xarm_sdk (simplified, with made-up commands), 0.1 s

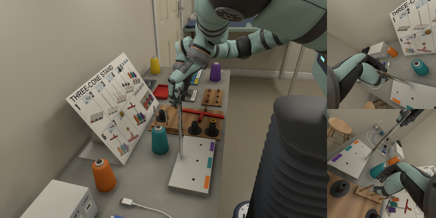R 506 -51 146, 0 1 -100, 24 97 1, 20, tips 12 23 104, 20 55 105, 6 56 105. L 458 108 262, 0 0 -100, -66 -75 0, 6, tips 13 -29 104, 20 -48 105, 5 -48 105. Base. Camera 325 627 587, 28 -78 -55, -95 -29 -7
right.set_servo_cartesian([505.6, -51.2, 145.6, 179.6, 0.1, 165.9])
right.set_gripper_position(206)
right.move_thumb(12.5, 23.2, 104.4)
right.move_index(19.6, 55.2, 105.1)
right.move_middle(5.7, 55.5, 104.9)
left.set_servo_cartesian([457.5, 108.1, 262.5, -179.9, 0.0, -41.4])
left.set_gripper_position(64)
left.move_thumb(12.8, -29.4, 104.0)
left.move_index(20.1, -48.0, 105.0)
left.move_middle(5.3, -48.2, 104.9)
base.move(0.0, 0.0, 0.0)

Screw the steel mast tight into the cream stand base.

right.set_servo_cartesian([505.6, -51.3, 145.6, 179.6, 0.1, 165.9])
right.set_gripper_position(207)
right.move_thumb(12.5, 23.3, 104.4)
right.move_index(19.6, 55.3, 105.1)
right.move_middle(5.8, 55.6, 104.9)
left.set_servo_cartesian([457.2, 107.6, 262.9, -179.9, 0.1, -41.9])
left.set_gripper_position(0)
left.move_thumb(14.7, -44.0, 99.1)
left.move_index(18.9, -41.1, 103.4)
left.move_middle(4.7, -42.1, 102.4)
base.move(0.0, 0.1, 0.0)
